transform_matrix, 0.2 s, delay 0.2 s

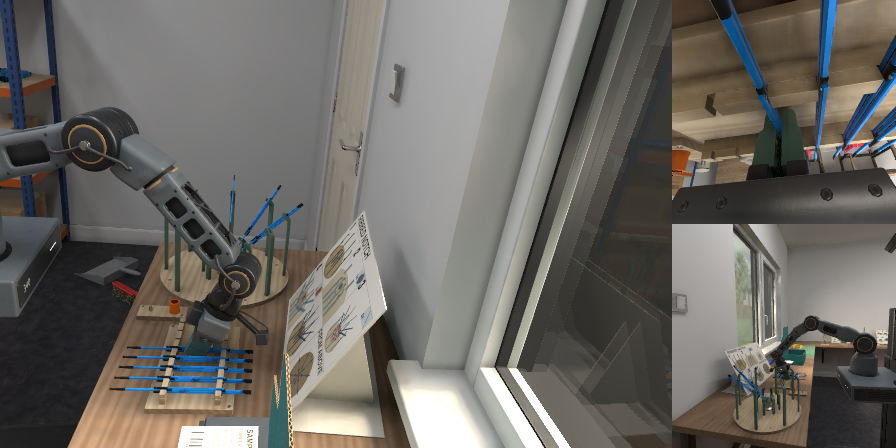R 507 -163 22, -41 4 -91, -9 -100 0, 2. Base. Camera 528 -1009 664, 24 89 -38, 97 -21 13
matrix: 0.908 -0.087 -0.409 0.507 -0.079 -0.996 0.038 -0.163 -0.411 -0.003 -0.912 0.022; gripper: 0.002
base: 0.000 0.000 0.000

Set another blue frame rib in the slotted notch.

matrix: 0.925 -0.003 -0.380 0.507 -0.005 -1.000 -0.003 -0.156 -0.380 0.005 -0.925 0.049; gripper: 0.000
